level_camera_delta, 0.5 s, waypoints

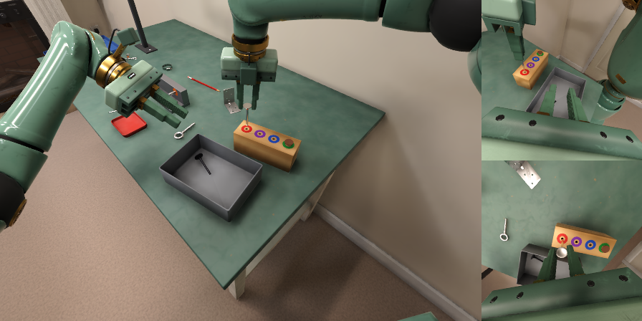R 16 311 438, -1 100 3, 100 1 -6, 21. L -130 285 354, 81 53 -27, -32 0 -95, 22. Camera 464, 0 77 64, 100 0 0

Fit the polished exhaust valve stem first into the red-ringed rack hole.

R500510500501500501479 L500500500
